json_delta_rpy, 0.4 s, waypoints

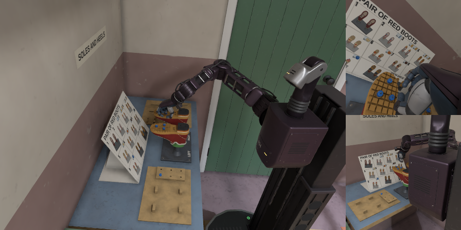R 507 -286 994, 0 0 -100, 90 -44 0, 6, tips 15 26 90, 15 52 91, 6 36 61, -8 34 54, -18 33 49. Base. Camera 585 691 1676, -10 -82 -56, -100 8 6

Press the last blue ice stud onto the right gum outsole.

{"arm": {"position": {"x": 11.3, "y": 84.5, "z": -26.3}, "rotation": {"roll": 0.3, "pitch": -0.2, "yaw": 7.4}, "grip": 0.12, "thumb": {"thumb_x": 0.0, "thumb_y": -2.3, "thumb_z": 0.0}, "index": {"index_x": -0.5, "index_y": 2.4, "index_z": -0.1}, "middle": {"middle_x": 0.0, "middle_y": 0.1, "middle_z": 0.5}, "ring": {"ring_x": 0.0, "ring_y": 0.0, "ring_z": 1.6}, "little": {"little_x": 0.2, "little_y": 0.0, "little_z": 0.1}}, "base": {"forward": -0.1, "left": 0.0, "turn_left": 0.0}}
